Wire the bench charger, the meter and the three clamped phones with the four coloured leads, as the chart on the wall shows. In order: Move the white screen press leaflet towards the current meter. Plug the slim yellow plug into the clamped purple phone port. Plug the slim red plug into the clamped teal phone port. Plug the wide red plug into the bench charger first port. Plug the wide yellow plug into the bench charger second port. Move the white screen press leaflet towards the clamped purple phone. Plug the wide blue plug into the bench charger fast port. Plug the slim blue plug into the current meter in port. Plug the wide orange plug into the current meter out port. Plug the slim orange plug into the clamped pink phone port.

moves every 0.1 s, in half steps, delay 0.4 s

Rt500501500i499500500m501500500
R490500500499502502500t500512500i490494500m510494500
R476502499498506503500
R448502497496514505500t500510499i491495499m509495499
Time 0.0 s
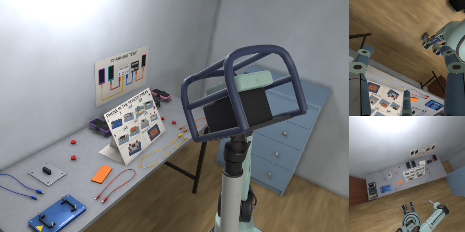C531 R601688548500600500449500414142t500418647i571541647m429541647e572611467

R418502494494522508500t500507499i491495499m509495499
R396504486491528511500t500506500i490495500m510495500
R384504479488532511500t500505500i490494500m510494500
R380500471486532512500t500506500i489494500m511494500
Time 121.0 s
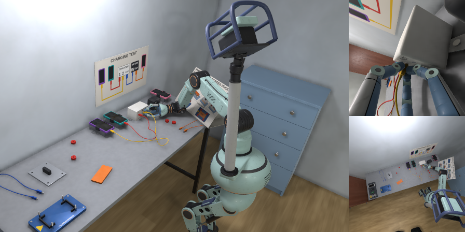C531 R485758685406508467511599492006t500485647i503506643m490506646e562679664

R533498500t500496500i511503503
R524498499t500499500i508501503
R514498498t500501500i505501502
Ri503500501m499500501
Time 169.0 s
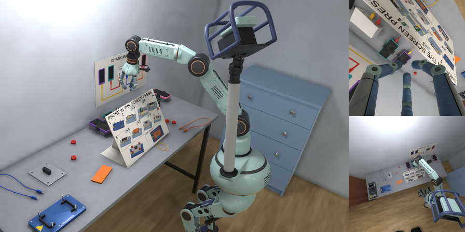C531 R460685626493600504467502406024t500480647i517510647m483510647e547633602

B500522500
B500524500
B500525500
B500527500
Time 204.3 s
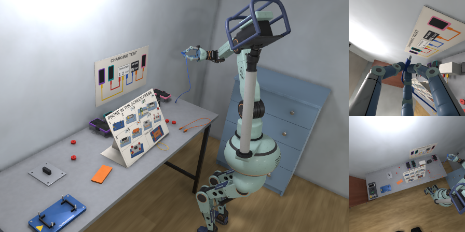C531 R540669726402498480502598479004t500487646i505506644m493506645e616620668

R483582435483494492500
R480580435486492492500
R478580437486490492500t500516491i486489489m516488488
R476578437488490493500t500518490i485488488m518487486
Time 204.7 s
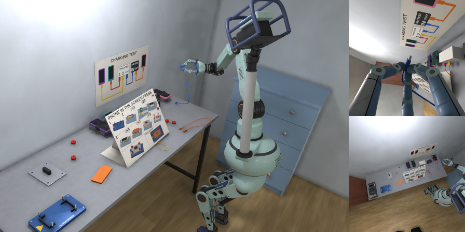C531 R539687711402500479507594466004t500487646i505506644m493506645e613621669

R473578438491490493500t500516491i486489489m516488488
R468580441492488494500t500515493i488490492m514489490
R460580448497486495500t500516491i487489490m516488488
R451580456502486497500t500515492i488490491m514489490
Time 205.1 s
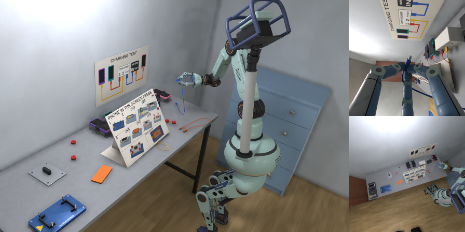C531 R534705697404502473514589456004t500487646i505506644m493506645e606627674

R444580461507486501500t500517491i486489489m516488488
R443580462510486503500t500518490i484488488m518487486
R444580468519488505500t500519489i483488487m520487485
R443580485540494514500
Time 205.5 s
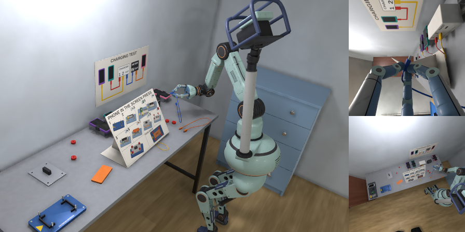C531 R525723685407505463522587456004t500487646i505506644m493506645e595638680

R443576504555500521500
R450568514543502516500
R462554519519502508500
R474542517
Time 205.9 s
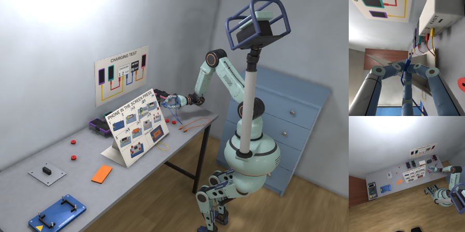C531 R514738678410506456521593469004t500487646i505506644m493506645e584650684

R483530515
R491516508t500517491i486489489m516488488
Rt500514493i490491492m513490491
hold
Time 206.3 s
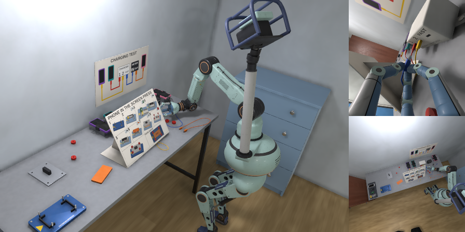C531 R503754682410507458511599493004t500487646i505506644m493506645e575666686

hold
Rt500514493
hold
hold
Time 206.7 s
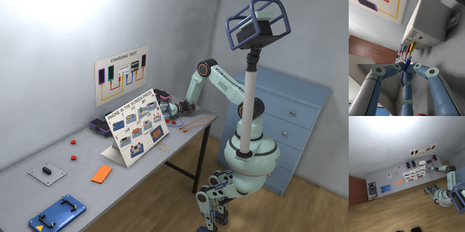C531 R502756683409508458512599493004t500487646i505506644m493506645e575668687

hold
hold
R492502504502498501500t500516491i487490490m516489488
R481506508t500518490i485489488m517488487
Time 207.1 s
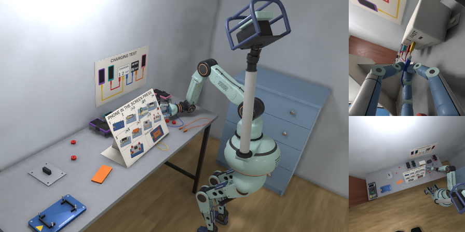C531 R502756683409508458512599493004t500487646i505506644m493506645e575668687

R464512513503496500500i485488488m518487486
R458516515503496500500
R462514513t500519489i483487487m519486485
R474508510502498501500t500521487i481486484m522485482
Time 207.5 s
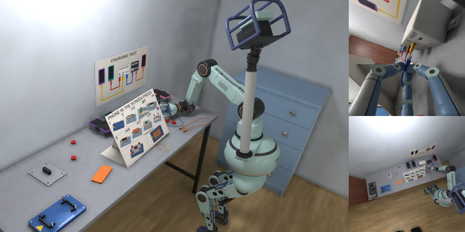C531 R500756683410507457511599494004t500487646i505506644m493506645e574669687

R488502506t500520488i482487485m520486484
R497502500t500518490i485488488m518487486
hold
hold
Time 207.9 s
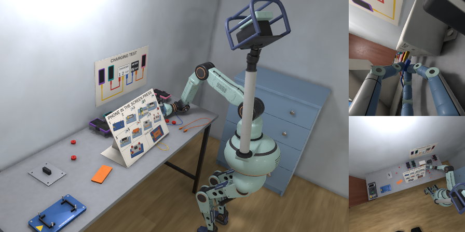C531 R493759686411508455511599495004t500487646i505506644m493506645e572674687

hold
hold
hold
hold
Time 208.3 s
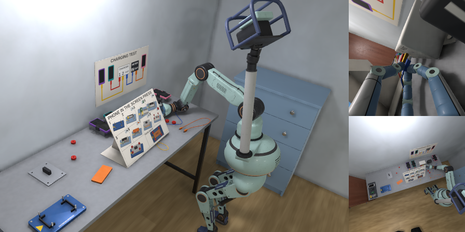C531 R492759686411508455511599496004t500487646i505506644m494506645e572675687

hold
hold
hold
hold
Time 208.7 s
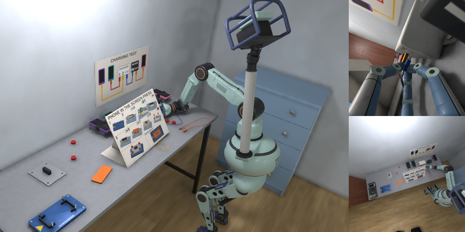C531 R492759686411508455511599496004t500487646i505506644m494506645e572675687

hold
R501498508498500499500
R502494514
R501496511498500499500
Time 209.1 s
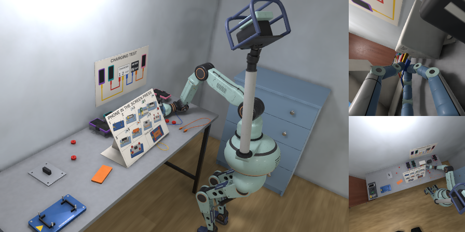C531 R492759686411508455511599496004t500487646i505506644m494506645e572675687

R499498504
R496500499
R494502498
hold
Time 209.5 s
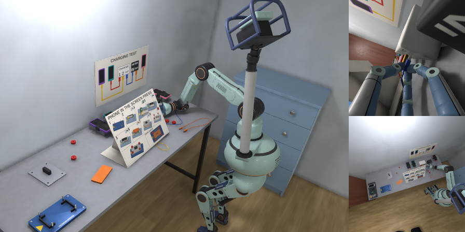C531 R492758688411508455511599495004t500487646i505506644m494506645e572675687

R497502498
R497500500
R498498503
R495498506
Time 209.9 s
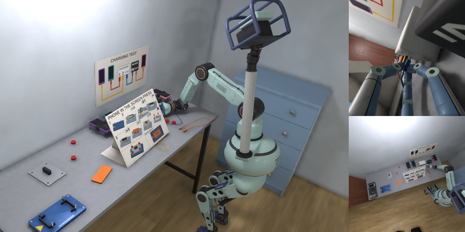C531 R491759688411508455512599495004t500487646i505506644m494506645e572675687

R495500506t500519489i484487487m519486485
R495500506t500521487i481486484m522485482
R492500507t500523486i479484482m525483479
Rt500524484i478484480m526483477
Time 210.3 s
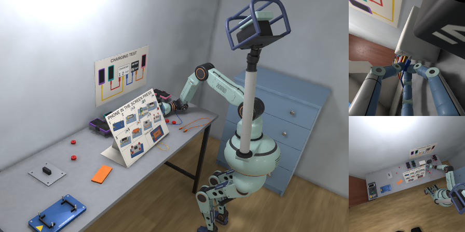C531 R491758688411508455512599495004t500487646i504506644m493506645e572675687

Rt500524485i479484481
hold
hold
R495500509500504500500
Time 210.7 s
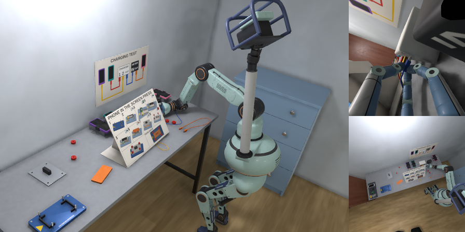C531 R491758688411508454512599495003t500488646i504506643m493506645e572676687

R498500512t500523486i480484482m525484479
R500500513500504500500
R500500513500504500500
R500500516500506500500i481484483
R502500517
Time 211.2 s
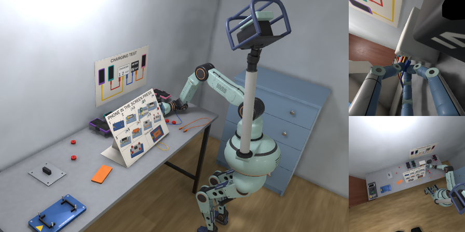C531 R491758689411508455512599495003t500488646i504506643m493506645e572676687

R502500517
R500500516500504500500
R496500512
R494500511
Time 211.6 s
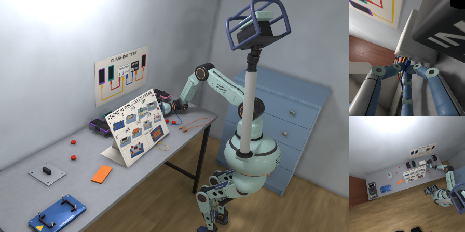C531 R491758689410508456511599494004t500488646i503506643m492506645e572676688

R494500511
hold
hold
R499500514
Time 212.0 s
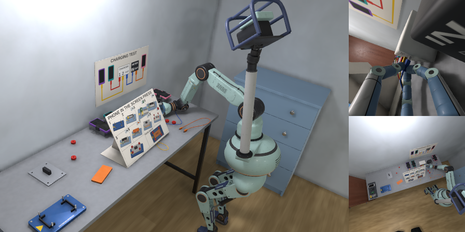C531 R491758689410508457511599495004t500487646i503505643m492506645e572675688

R502500517
R501500518
R501500518
hold
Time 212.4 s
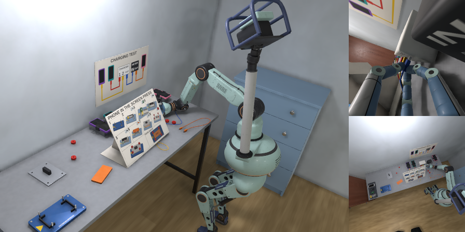C531 R491758689410508457511599495004t500487646i503506643m492506645e572675688

hold
R494500513
R493500509
hold
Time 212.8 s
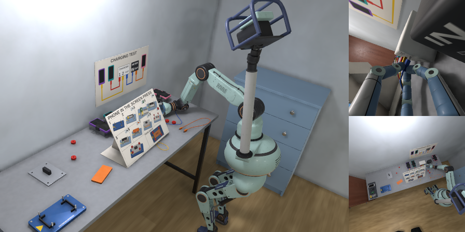C531 R492758690410508457511599495004t500487646i503505643m491506645e573675688

hold
hold
R498500512t500521488i485487486m523486483
R501500508t500519489i487488488m521487485
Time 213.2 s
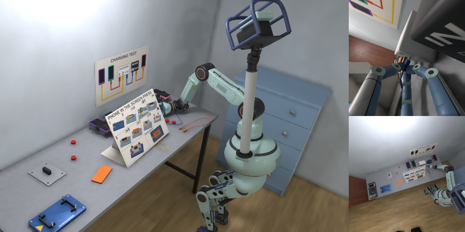C531 R491758690410508457511599495004t500487646i502505643m491506645e572675688

R503500510t500517491i488489490m519488487
Ri489490491m517489488
R501500511t500516492i490491492m517490489
hold
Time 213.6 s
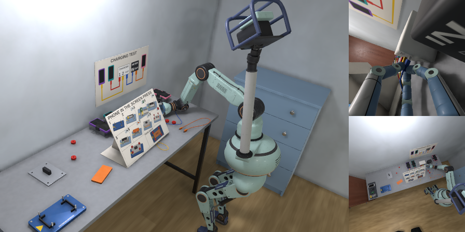C531 R492758690410508457511599495004t500487646i503505643m491506645e572675688

Rt500516492i491491492m516490490
hold
R497500508t500515492i491491493m516491490
R495500503
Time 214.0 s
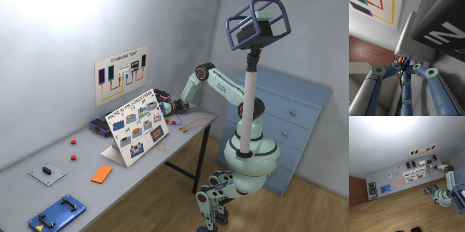C531 R492758690410508457511599494004t500486647i503505643m491505645e573675688

hold
hold
hold
R496500505t500521488i484487487m522486484
